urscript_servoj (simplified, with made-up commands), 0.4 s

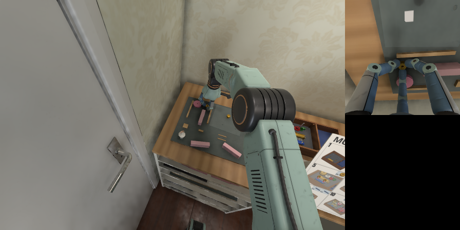R joints -21 61 51 -3 61 -124, 612 249 24, 0 0 -100, -83 55 0, 14, tips 0 -15 147, 13 7 146, -13 8 146. Torso joints 279. Base. Camera 40 236 699, 54 20 -82, 36 -93 0
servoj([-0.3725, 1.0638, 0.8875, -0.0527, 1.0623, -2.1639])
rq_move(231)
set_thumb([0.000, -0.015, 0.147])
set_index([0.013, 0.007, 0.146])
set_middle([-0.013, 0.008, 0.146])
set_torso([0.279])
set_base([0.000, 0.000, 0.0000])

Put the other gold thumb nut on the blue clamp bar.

servoj([-0.3693, 1.0194, 0.9105, -0.0505, 1.0840, -2.1518])
rq_move(255)
set_thumb([0.000, -0.008, 0.143])
set_index([0.005, 0.002, 0.142])
set_middle([-0.005, 0.003, 0.142])
set_base([0.000, 0.000, 0.0002])
